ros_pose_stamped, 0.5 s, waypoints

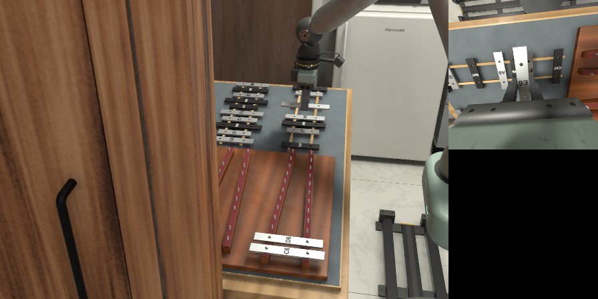R 478 -189 965, 0 0 -100, -3 100 0, 24. Base. Camera 359 1256 1714, 21 -82 -53, -97 -23 -3
pose: {position: {x: 0.4780, y: -0.1887, z: 0.9648}, orientation: {x: -0.013, y: 1.000, z: -0.002, w: 0.002}}
gripper: {position: 0.0236}
base: {forward: 0.0000, left: 0.0000, turn_left: 0.000}

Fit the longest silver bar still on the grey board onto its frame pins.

pose: {position: {x: 0.4692, y: 0.0117, z: 0.9651}, orientation: {x: -0.013, y: 1.000, z: 0.000, w: 0.001}}
gripper: {position: 0.0207}
